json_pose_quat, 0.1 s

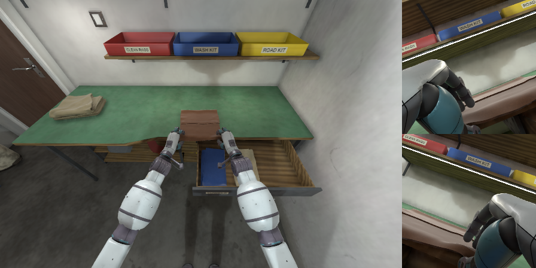R 726 -115 816, 71 28 -64, 67 0 74, 27, tips 21 32 153, 30 81 154, 6 78 154. L 731 121 809, 74 -27 -62, -65 0 -76, 36, tips 21 -28 153, 30 -82 155, 6 -85 155. Base. Head 0 49. Camera 182 0 1464, 66 0 -75, 0 -100 0
{"right": {"position": [0.726, -0.115, 0.816], "rotation": [0.193, 0.600, 0.680, 0.375], "gripper": 0.027, "thumb": [0.021, 0.032, 0.153], "index": [0.030, 0.081, 0.154], "middle": [0.006, 0.078, 0.154]}, "left": {"position": [0.731, 0.121, 0.809], "rotation": [0.207, -0.595, 0.675, -0.383], "gripper": 0.036, "thumb": [0.021, -0.028, 0.153], "index": [0.030, -0.082, 0.155], "middle": [0.006, -0.085, 0.155]}, "base": [0.000, 0.000, 0.000], "head": [-0.001, 0.848]}

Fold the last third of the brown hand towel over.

{"right": {"position": [0.723, -0.115, 0.818], "gripper": 0.020, "thumb": [0.021, 0.036, 0.153], "index": [0.030, 0.077, 0.154], "middle": [0.006, 0.073, 0.154]}, "left": {"position": [0.728, 0.121, 0.811], "gripper": 0.027, "thumb": [0.021, -0.032, 0.153], "index": [0.030, -0.075, 0.155], "middle": [0.006, -0.080, 0.155]}}
